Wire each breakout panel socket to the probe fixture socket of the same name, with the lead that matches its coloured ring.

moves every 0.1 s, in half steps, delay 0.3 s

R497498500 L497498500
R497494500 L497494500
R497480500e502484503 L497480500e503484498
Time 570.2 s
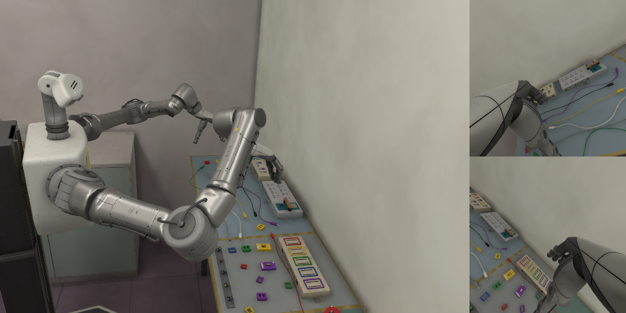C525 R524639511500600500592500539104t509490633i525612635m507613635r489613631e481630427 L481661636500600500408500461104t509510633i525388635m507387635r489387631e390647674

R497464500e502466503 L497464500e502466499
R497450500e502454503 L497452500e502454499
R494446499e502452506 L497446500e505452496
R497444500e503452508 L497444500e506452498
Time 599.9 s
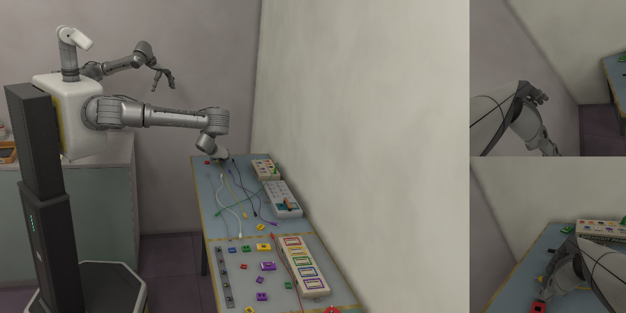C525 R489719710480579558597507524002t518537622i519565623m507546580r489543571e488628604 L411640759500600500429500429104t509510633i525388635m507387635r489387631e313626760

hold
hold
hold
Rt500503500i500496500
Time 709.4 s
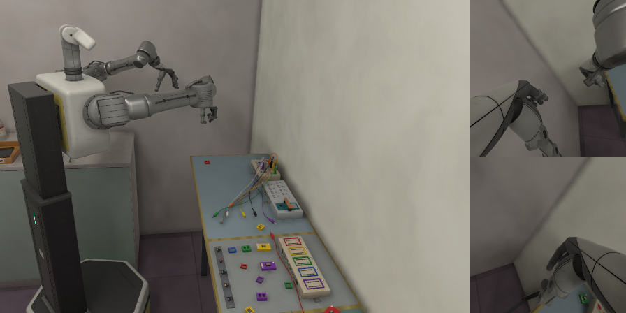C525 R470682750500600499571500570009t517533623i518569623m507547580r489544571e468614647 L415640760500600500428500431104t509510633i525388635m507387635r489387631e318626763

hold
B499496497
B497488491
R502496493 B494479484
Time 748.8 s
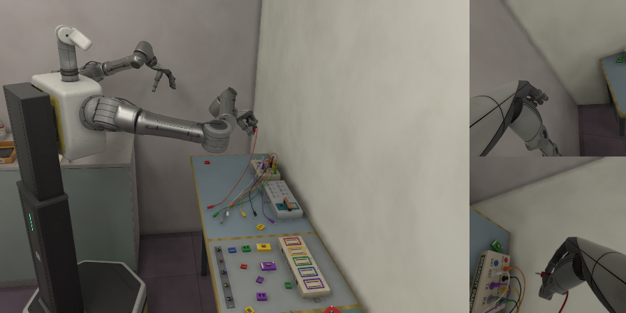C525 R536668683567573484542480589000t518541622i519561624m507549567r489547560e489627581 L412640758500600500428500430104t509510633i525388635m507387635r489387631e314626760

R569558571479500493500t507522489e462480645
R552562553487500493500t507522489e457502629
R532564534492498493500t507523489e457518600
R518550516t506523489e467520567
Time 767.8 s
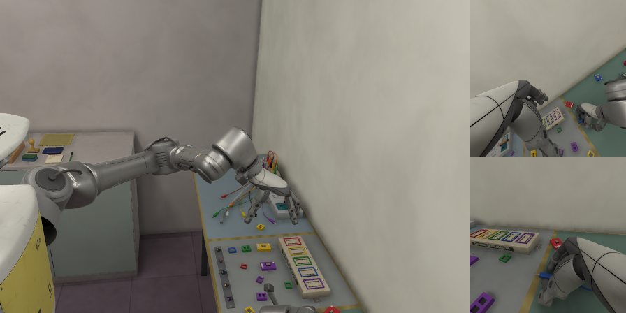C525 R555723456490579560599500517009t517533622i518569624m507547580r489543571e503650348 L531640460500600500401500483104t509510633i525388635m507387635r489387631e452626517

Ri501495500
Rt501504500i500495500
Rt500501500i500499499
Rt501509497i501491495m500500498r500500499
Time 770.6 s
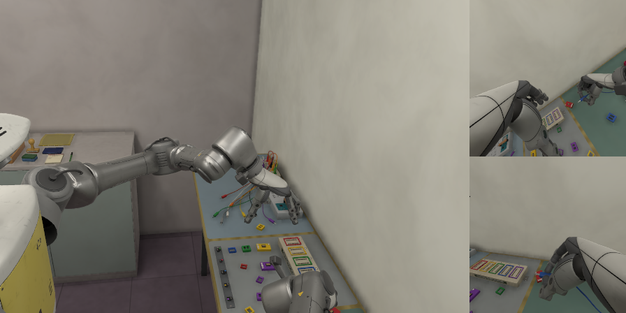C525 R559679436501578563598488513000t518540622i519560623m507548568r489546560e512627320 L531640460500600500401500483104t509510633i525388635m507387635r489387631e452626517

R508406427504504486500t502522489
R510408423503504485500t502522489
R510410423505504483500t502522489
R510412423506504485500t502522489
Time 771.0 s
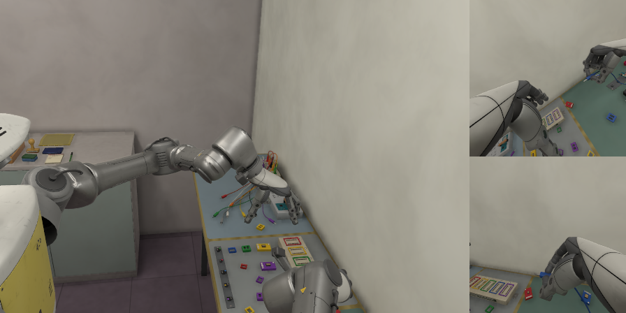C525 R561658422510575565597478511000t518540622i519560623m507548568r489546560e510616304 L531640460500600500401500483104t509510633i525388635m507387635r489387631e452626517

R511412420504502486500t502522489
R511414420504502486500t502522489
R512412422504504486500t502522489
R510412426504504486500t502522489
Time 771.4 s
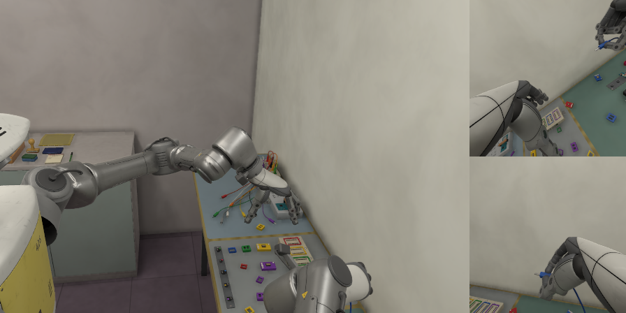C525 R564638405521571567594466506000t518540622i519560623m507548568r489546560e505607288 L531640460500600500401500483104t509510633i525388635m507387635r489387631e452626517

R510410429504504486500t501518492i503484491m500501499r500501500
R509404437503502488500t501512496i502490495r500501499
R508398445503502488500t500510496i501492496e465454469
R504394463504504489500t500510497e475456484
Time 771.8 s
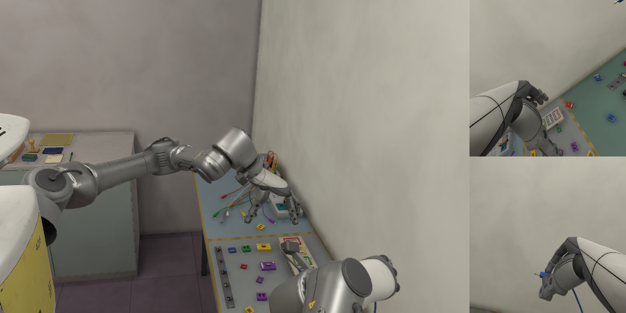C525 R568617386532566569589455502000t518540622i520560623m507549568r489546560e494596271 L531640460500600500401500483104t509510633i525388635m507387635r489387631e452626517

R499392480503502490500t500510496r500500501e484458500
R498400491502502493500t501510496e491462507
R498410497501502494500t501510496m500500501
R497424500501502494500t501510496
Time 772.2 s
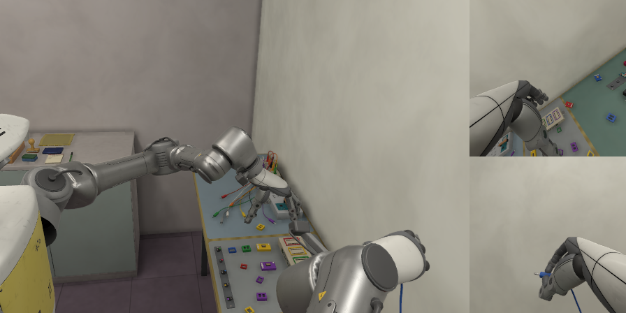C525 R569596378537561569586448500000t518540622i519560623m507549567r489547559e489589266 L531640459500600500401500483104t509510633i525388635m507387635r489387631e452626517

R497440500t500510496
R497466500502500499500t500510496
Rt500510496
Rt500510496
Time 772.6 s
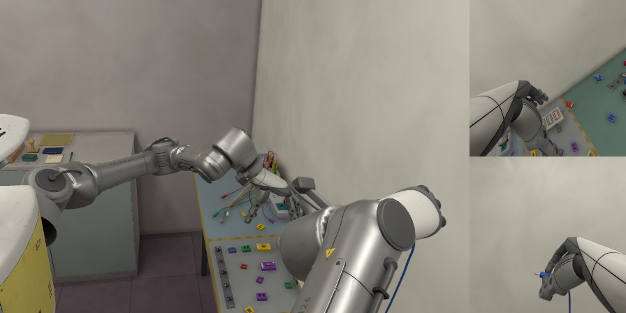C525 R570578377541560569583445498000t518540622i519560623m507549568r489547560e487581268 L531640460500600500401500483104t509510633i525388635m507387635r489387631e452626517

Rt500510496
Rt500510496
Rt500510496
R496500501t500510496
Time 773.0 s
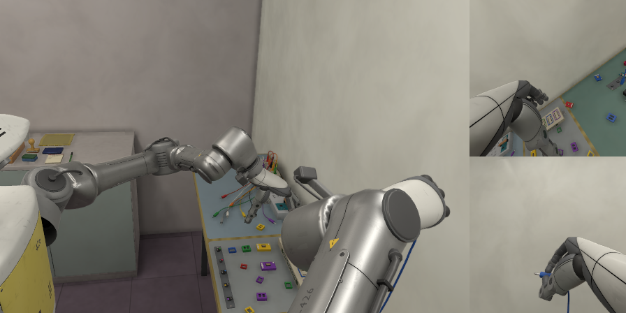C525 R570576377541559570583445498000t518540622i519561623m507549568r489547560e486580268 L531640459500600500401500483104t509510633i525388635m507387635r489387631e452626517

R497500502t500510496
Rt500510496
Rt500510496
Rt500510496
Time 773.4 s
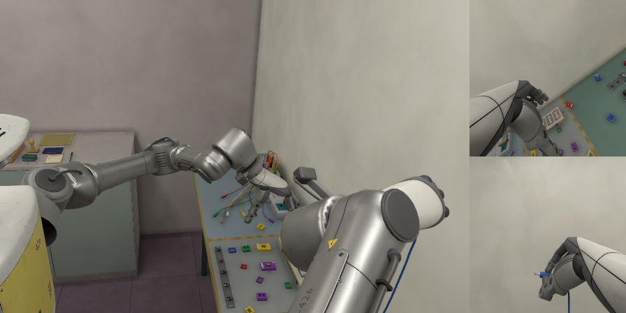C525 R570576377541559570583445498000t518540622i519561623m507549568r489547560e487580268 L531640460500600500401500483104t509510633i525388635m507387635r489387631e452626517

Rt500510496
Rt500510496
Rt500510496
Rt500510496
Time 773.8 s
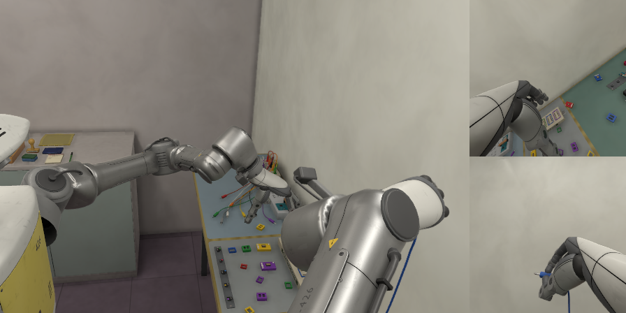C525 R570576378541559570583445498000t518540622i519561623m507549568r489547560e487580268 L531640460500600500401500483104t509510633i525388635m507387635r489387631e452626517

Rt500510496
Rt500510496 B501503501
Rt500510496 B501507502
Rt500510496 B502513503
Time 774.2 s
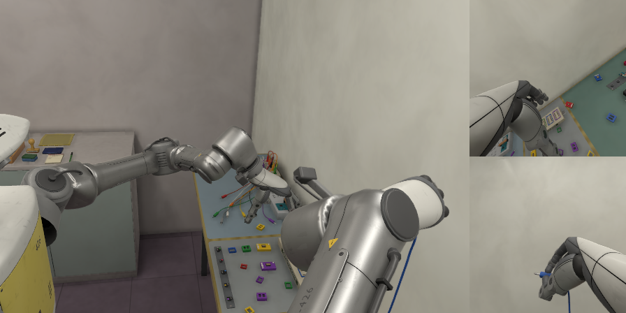C525 R570576378541559570583445498000t518540622i519561623m507549568r489547560e487580268 L531640460500600500401500483104t509510633i525388635m507387635r489387631e452626517

Rt500510496 B503518504
R496498508t500510496 B504522505
Rt500510496 B504527507
Rt500510496 B505532508
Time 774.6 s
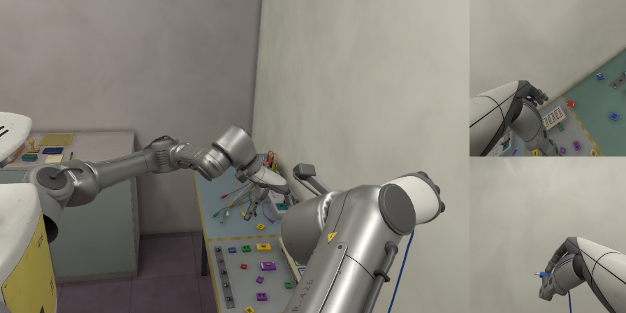C525 R570576382540559570583445498000t518540622i519561623m507549568r489547560e487580272 L531640464500600500402500482104t509510633i525388635m507387635r489387631e451626520

Rt500510496 B506536508
Rt500510496 B507540509
Rt500510496 B507544511
Rt500510496 B508548512
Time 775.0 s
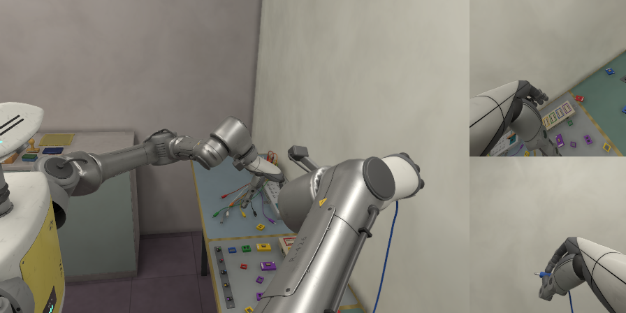C525 R570576399539559571583445500000t518540622i519561623m507549568r489547560e489580286 L529640480500600500402500480104t509510633i525388635m507387635r489387631e448626533

Rt500510496 B509551513
Rt500510496 B509555514
Rt500510496 B509559514
Rt500510496 B510562515
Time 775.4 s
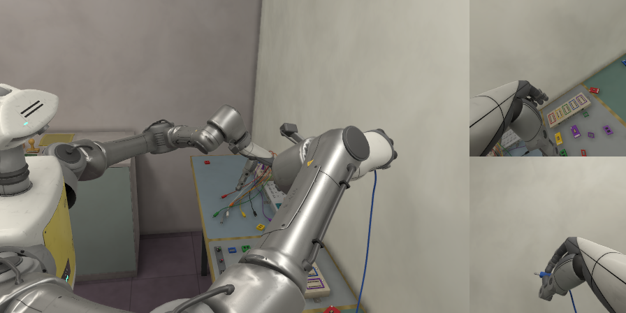C525 R569576425536559572583445503000t518540622i519561623m507549568r489547560e492580308 L525640505500600500403500477104t509510633i525388635m507387635r489387631e443626554

Rt500510496 B510563516
Rt500510496 B510566516
Rt500510496 B511568516
Rt500510496 B511570517
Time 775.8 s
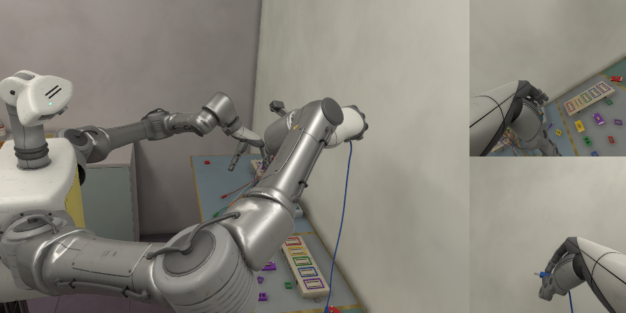C525 R566576460533559574583445507000t518540622i519561623m507549568r489547560e494580339 L518640538500600500404500473104t509510633i525388635m507387635r489387631e435626583

Rt500510496 B511571518
Rt499510496 B511572518
Rt499510496 B512573518
Rt499510496 B512573518
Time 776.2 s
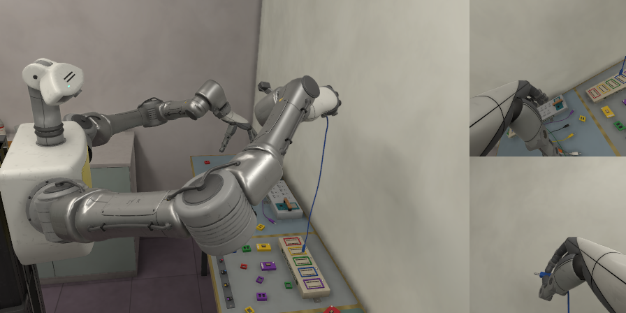C525 R560576500529559575583445511000t518540622i519561623m507549568r489547560e495580375 L509640575500600500405500468104t509510633i525388635m507387635r489387631e423626615

Rt499510496 B512573518
Rt499510496 B511573518
Rt499510496 B511573517
Rt499510496 B511572517
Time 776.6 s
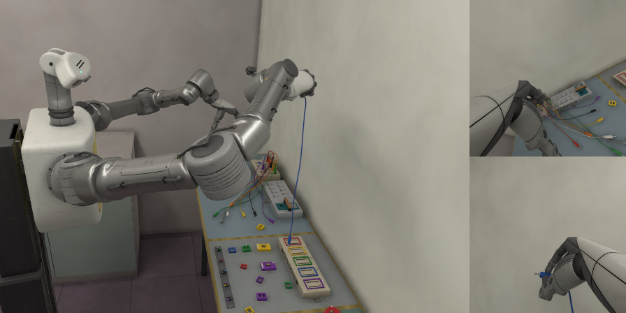C525 R553576542525559577582445516000t518540622i519560623m507549568r489547560e495580413 L497640614500600500407500462104t509510633i525388635m507387635r489387631e410626649

Rt499510496 B511570517
Rt499510496 B511568517
Rt499510496 B511566517
Rt499510496 B510564516
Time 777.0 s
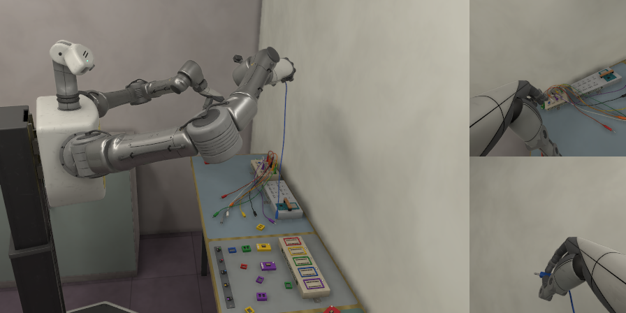C525 R541576588521559578581445521000t518540622i519560623m507549568r489547560e490580460 L481640657500600500410500457104t509510633i525388635m507387635r489387631e390626690

Rt499510496 B510561515
Rt499510496 B509559514
Rt499510496 B509555513
Rt499510496 B508552513
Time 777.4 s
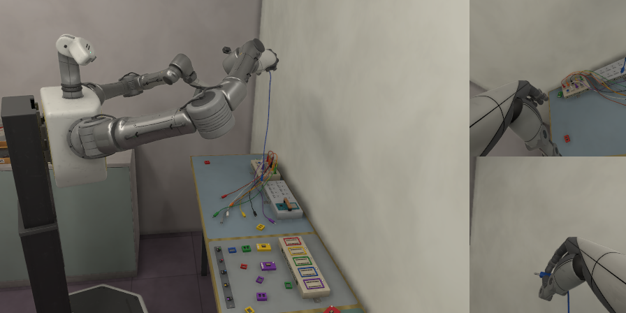C525 R532576620517559579580445524000t518540622i519560623m507549568r489547560e487580486 L469640686500600500412500453104t509510633i525388635m507387635r489387631e378626712

Rt499510496 B508548512
Rt499510496 B507545511
Rt499510496 B507540510
Rt499510496 B506536509
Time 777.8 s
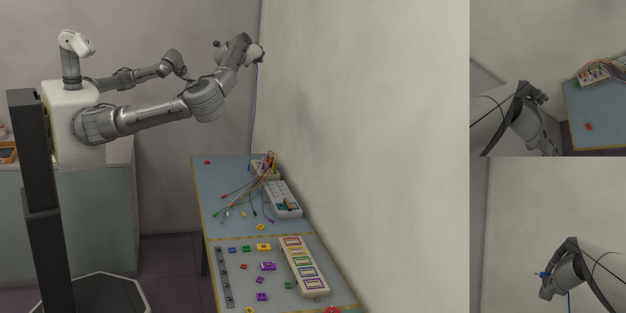C525 R521576650514559579579445527000t518540622i519560623m507549568r489547560e482580515 L456640714500600500414500450104t509510633i525388635m507387635r489387631e363626736

Rt499510496 B505532508
Rt499510496 B505528506
Rt499510496 B504522505
Rt499510496 B503517504
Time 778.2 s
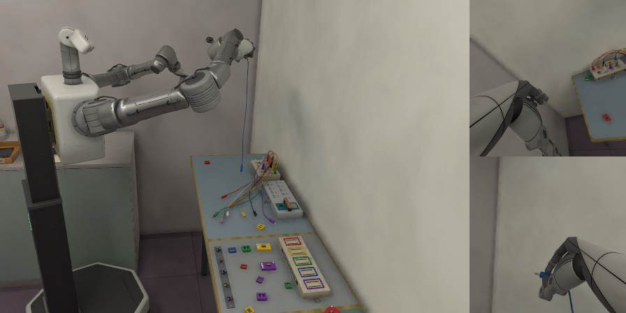C525 R512576674511559580578445530000t518540622i519560623m507549568r489547560e476580541 L445640735500600500415500447104t509510633i525388635m507387635r489387631e350626757

Rt499510496 B502513504
Rt499510496 B501508502
Rt499510496
Rt499510496
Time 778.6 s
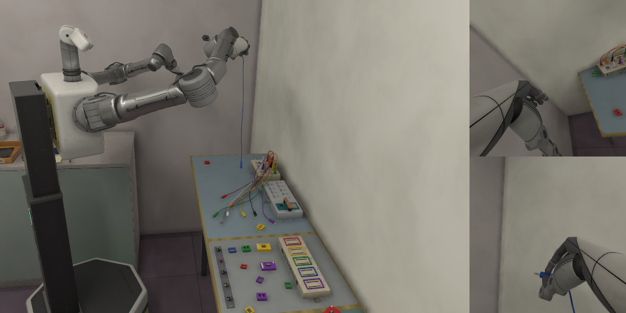C525 R507576684510559580577445531000t518540622i519560623m507549568r489547560e474580550 L440640744500600500416500446104t509510633i525388635m507387635r489387631e344626765

Rt499510496
Rt499510496
Rt499510496
Rt499510496
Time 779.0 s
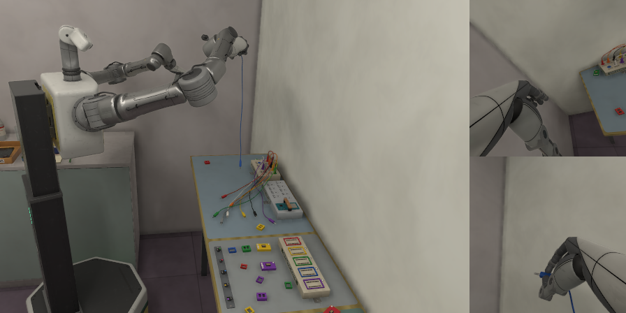C525 R507576684510559580577445531000t518540622i519560623m507549568r489547560e474580551 L439640744500600500416500446104t509510633i525388635m507387635r489387631e344626766

Rt499510496
Rt499510496
Rt499510496
Rt499510496
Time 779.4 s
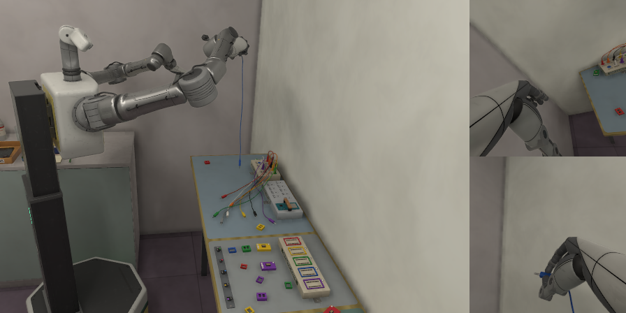C525 R507576684510559580577445531000t518540622i519560623m507549568r489547560e474580551 L439640744500600500416500446104t509510633i525388635m507387635r489387631e344626766

Rt499510496
Rt499510496
Rt498510496
Rt498510496
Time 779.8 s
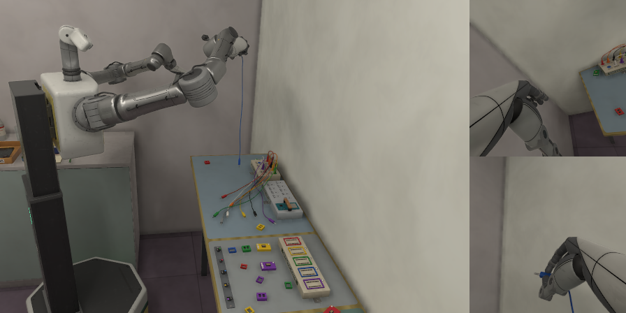C525 R507576684510559580577445531000t518540622i519560623m507549568r489547560e474580551 L439640744500600500416500446104t509510633i525388635m507387635r489387631e344626766

Rt498510496
Rt498510496
Rt498510496
Rt498510496
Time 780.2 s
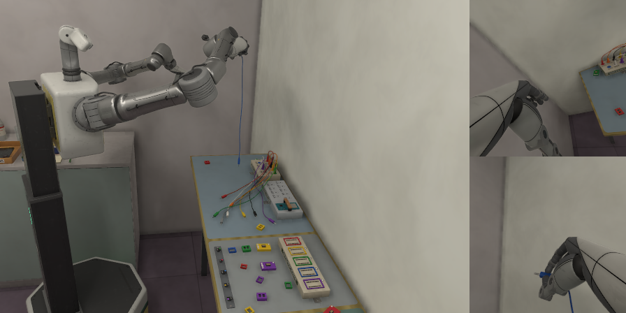C525 R507576684510559580577445531000t518540622i519560623m507549568r489547560e474580551 L439640744500600500416500446104t509510633i525388635m507387635r489387631e344626766

Rt498510496
Rt498510496
Rt498510496
Rt498510496
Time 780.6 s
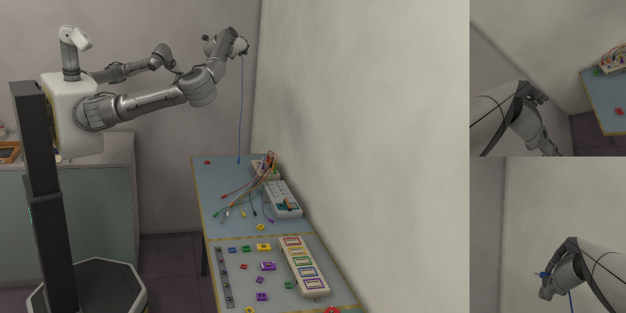C525 R507576684510559580577445531000t518540622i519560623m507549568r489547560e474580551 L439640744500600500416500446104t509510633i525388635m507387635r489387631e344626766

Rt498510496
Rt498510495
Rt498510495
Rt498510496
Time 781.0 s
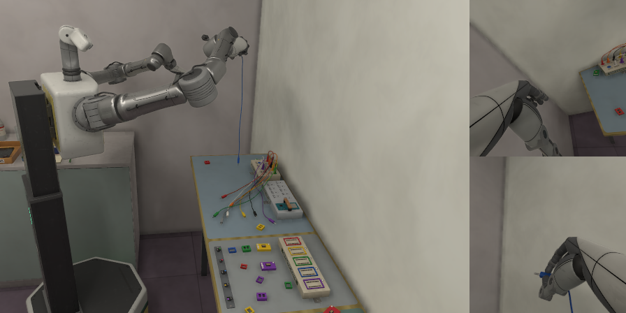C525 R507576684510559580577445531000t518540622i519560623m507549568r489547560e474580551 L439640744500600500416500446104t509510633i525388635m507387635r489387631e344626766

Rt498510496
Rt498510496
Rt498510496
Rt498510496
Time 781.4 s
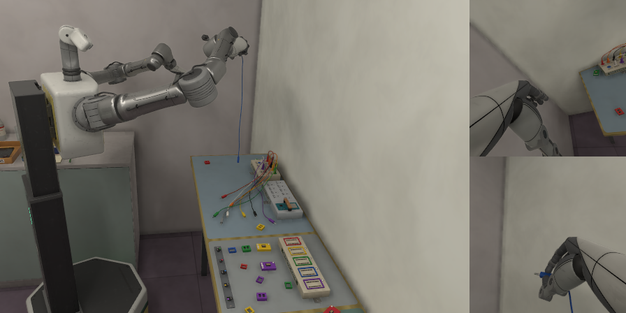C525 R507576684510559580577445531000t518539621i519560623m507549568r489547560e474580551 L439640744500600500416500446104t509510633i525388635m507387635r489387631e344626766

Rt498510496
Rt498510496
Rt498510496
Rt498510496
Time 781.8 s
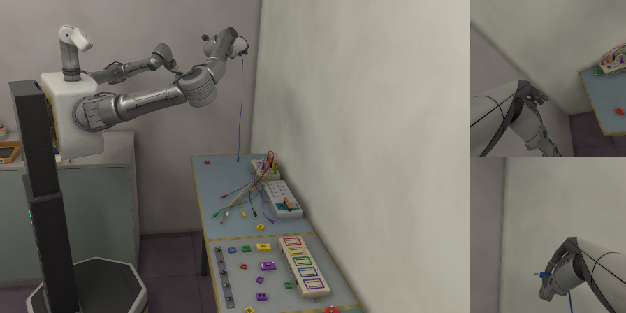C525 R507576684510559580577445531000t518539621i519560623m507549568r489547560e474580551 L439640744500600500416500446104t509510633i525388635m507387635r489387631e344626766

Rt498510496
Rt498510496
Rt498510496
Rt498510496
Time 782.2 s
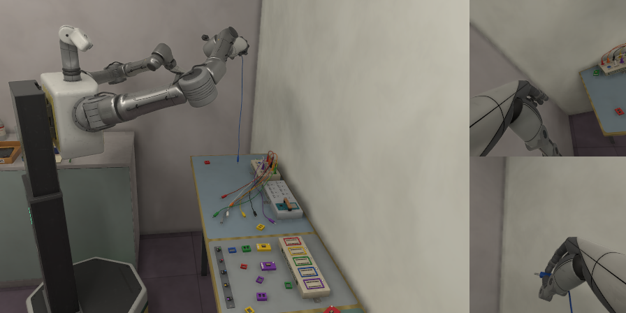C525 R507576684510559580577445531000t518539621i519560623m507549568r489547560e474580551 L439640744500600500416500446104t509510633i525388635m507387635r489387631e344626766

Rt498510496
Rt498510496
Rt498510496
Rt498510496
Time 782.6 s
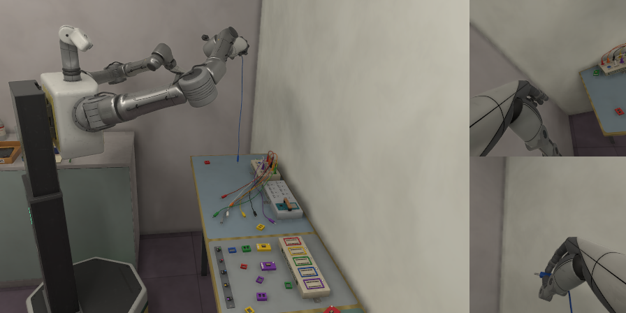C525 R507576684510559580577445531000t518539621i519560623m507549568r489547560e474580551 L439640744500600500416500446104t509510633i525388635m507387635r489387631e344626766

Rt498510496
Rt498510496
Rt498510496
Rt498510496
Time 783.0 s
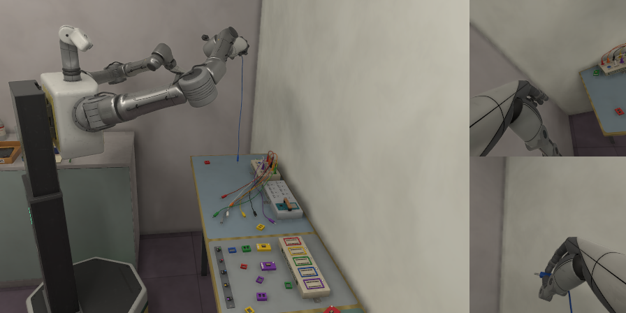C525 R507576684510559580577445531000t518539621i519560623m507549568r489547560e474580551 L439640744500600500416500446104t509510633i525388635m507387635r489387631e344626766

Rt498510496
Rt498510496
Rt498510496
Rt498510496
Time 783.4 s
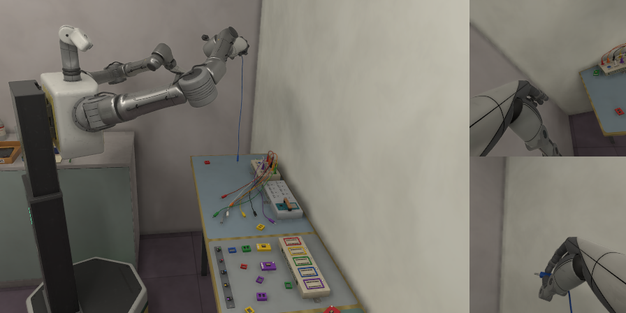C525 R507576684510559580577445531000t518539621i519560623m507549568r489547560e474580551 L439640744500600500416500446104t509510633i525388635m507387635r489387631e344626766

R491500495499500498500t498510496
R467502478493502498500t498510496
R441504458486502496500t497510496
R418504442478504492500t498512496i502490496
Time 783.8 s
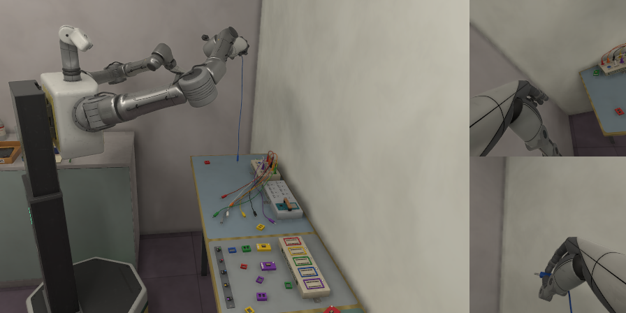C525 R507576684510559580577445531000t518539621i519560623m507549568r489547560e474580551 L439640744500600500416500446104t509510633i525388635m507387635r489387631e344626766

R405504435471506490500t498514494i502488494
R402508435466506489500t498516493i502486493
R405510438463506489500t499518492i503484491e471460480
R406516439460506488500t499521490i504482489e473458491
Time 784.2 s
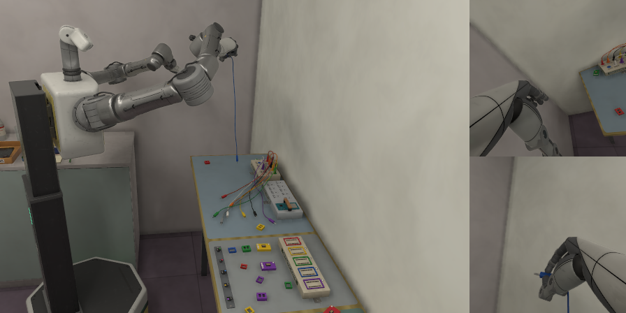C525 R494578674515568572576445535000t518539622i520560624m507549568r489547560e470577544 L439640744500600500416500446104t509510633i525388635m507387635r489387631e344626766

R410526441457506488500t499523489i504480487e478460502
R426550452457506488500t499523489e489468519
R445574467457508488500t499522489i504480488e501474537
R477594487456508486500t499522490e513482561
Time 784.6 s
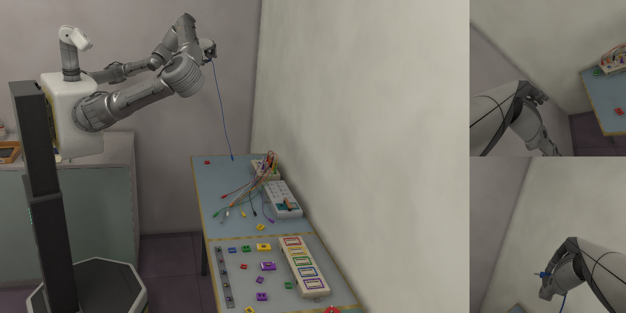C525 R474582660526582551573449546000t518540621i519560623m507549568r489547560e464568538 L439640744500600500416500446104t509510633i525388635m507387635r489387631e344626766

R503604508456508486500t499522490
R518606519457508488500t499522489
R526604523460506488500t499522489
R530604525462506487500t499522489
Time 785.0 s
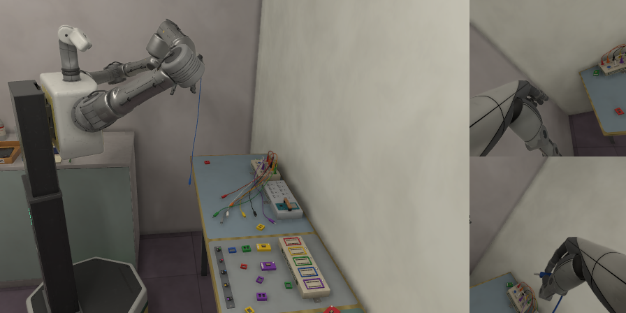C525 R466600653537590522571458556000t518540621i519560623m507549568r489547560e463563545 L439640744500600500416500446104t509510633i525388635m507387635r489387631e344626766

R533604525463508486500t499522489
R542600530464506487500t499522489e518528603
R553598535467506488500t499522489
R565590537471506490500t499522489
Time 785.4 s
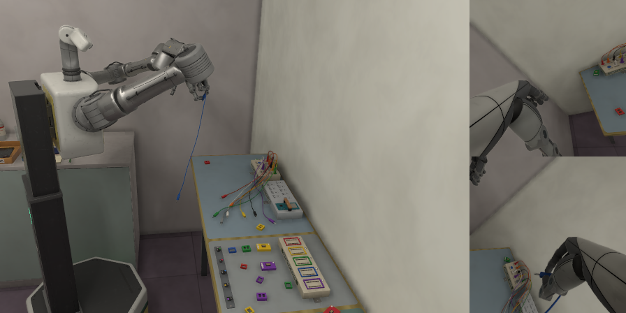C525 R473623658545589493571469563000t518540621i519560623m507549568r489547560e469565565 L439640744500600500416500446104t509510633i525388635m507387635r489387631e344626766

R575582540473504491500t499522489
R583572544475504491500t499522489
R590564546480504491500t499522489
R594558548483502491500t499522489
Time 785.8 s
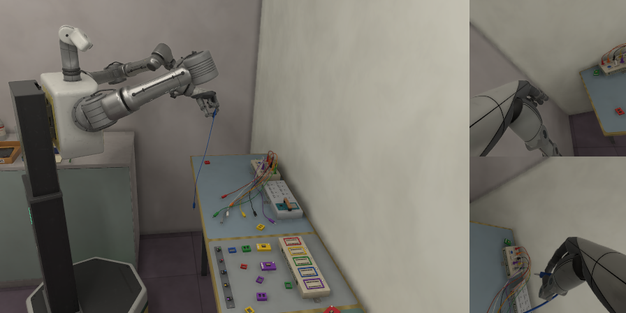C525 R486644665551580469572480566000t518540621i519560623m507549568r489547560e473572586 L439640745500600500416500446104t509510633i525388635m507387635r489387631e344626766

R597556548484500492500t499522489
R597556548488500494500t499522489
R597556545491500495500t499522489
R597556545493500495500t499522489
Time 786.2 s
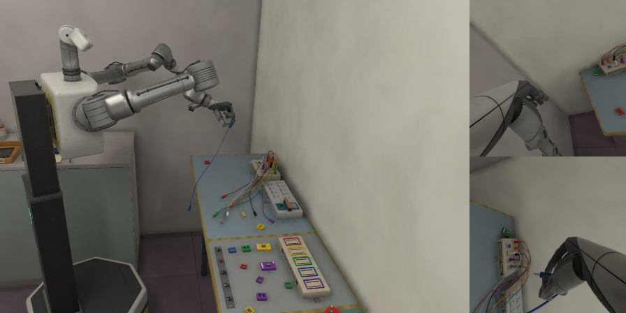C525 R509659676554570453573488567000t518540621i519560623m507549568r489547560e474586605 L439640745500600500416500446104t509510633i525388635m507387635r489387631e344626766

R596558544496500495500t499522489
R593564543498498497500t499522489
R585568540498498497500t499522489
R564574529t499522489
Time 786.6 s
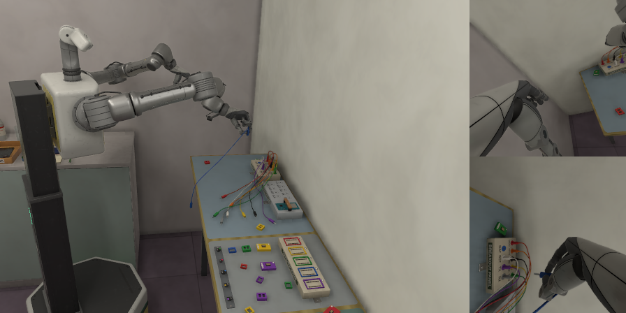C525 R530672686555565447575491566000t518540621i519560623m507549568r489547560e471601618 L439640745500600500416500446104t509510633i525388635m507387635r489387631e344626766

R541574516t499522489
R521556504t499522489
R508536497t499522489
R502524496t499522489
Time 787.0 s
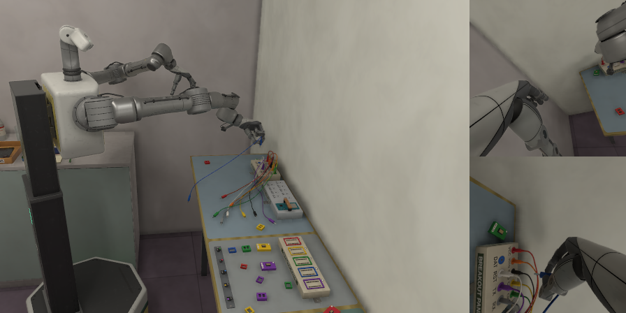C525 R543686693555563445575492566000t518540621i519560623m507549568r489547560e466616629 L439640745500600500416500446104t509510633i525388635m507387635r489387631e344626766

R499516498t498517493i503485492m500500499
R499508496t497511495i502490495r500500499
Rt497510496i502491496
Rt497510496
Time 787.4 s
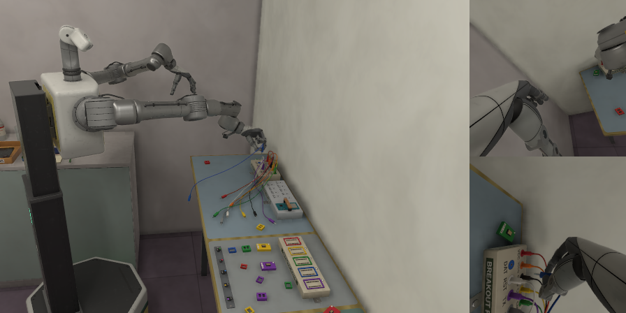C525 R545695694556563446574491567000t518540621i519560623m507549568r489547560e463625633 L439640744500600500416500446104t509510633i525388635m507387635r489387631e344626766

Rt497510496i501492496
Rt497510496m500500501r500500501
Rt497510496
R498496494t497510496
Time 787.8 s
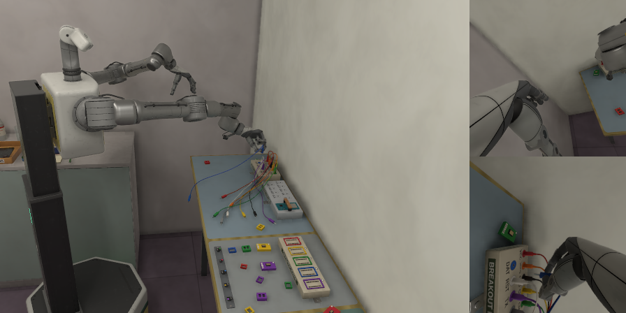C525 R546696694556563446574491567000t518539621i520560624m507549567r489547559e462626633 L439640745500600500416500446104t509510633i525388635m507387635r489387631e344626766

R498494494t497510496
Rt497510496
R498496494t497510496
Rt497510496
